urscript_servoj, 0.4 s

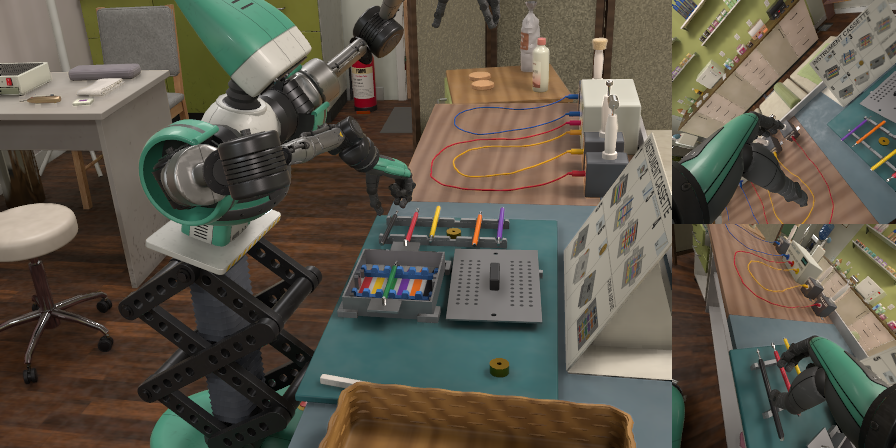R joints 129 36 -105 134 73 -46 55, 374 62 81, 0 8 -100, 58 81 7, 36, tips 15 22 124, 24 71 126, 6 73 125, -10 41 66, -21 39 60. L joints 140 56 -68 91 89 -110 35, 480 280 409, 0 0 -100, -100 0 0, 96, tips 15 12 123, 21 -106 124, 4 -106 125, -13 -107 122, -28 -104 102. Torso joints 149. Base. Camera 893 -1366 765, -37 82 -43, 92 38 -8
servoj([2.2591, 0.6263, -1.8240, 2.3306, 1.2808, -0.8097, 0.9650]) # right
rq_move(160) # right
set_thumb([0.015, 0.022, 0.124]) # right
set_index([0.024, 0.071, 0.126]) # right
set_middle([0.006, 0.073, 0.125]) # right
set_ring([-0.010, 0.041, 0.066]) # right
set_little([-0.021, 0.039, 0.060]) # right
servoj([2.4354, 0.9709, -1.1840, 1.5852, 1.5544, -1.9283, 0.6090]) # left
rq_move(0) # left
set_thumb([0.015, 0.012, 0.123]) # left
set_index([0.021, -0.106, 0.124]) # left
set_middle([0.004, -0.106, 0.125]) # left
set_ring([-0.013, -0.107, 0.122]) # left
set_little([-0.028, -0.104, 0.102]) # left
set_torso([0.149])
set_base([0.000, 0.000, 0.0000])

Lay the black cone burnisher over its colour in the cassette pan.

servoj([2.1084, 0.6420, -1.7314, 2.1471, 1.8194, -0.7594, -0.0346]) # right
rq_move(179) # right
set_thumb([0.015, 0.025, 0.124]) # right
set_index([0.024, 0.068, 0.125]) # right
set_middle([0.006, 0.068, 0.125]) # right
set_ring([-0.010, 0.040, 0.066]) # right
set_little([-0.021, 0.038, 0.060]) # right
servoj([2.4355, 0.9703, -1.1841, 1.5841, 1.5540, -1.9282, 0.6084]) # left
set_base([0.000, 0.000, 0.0002])
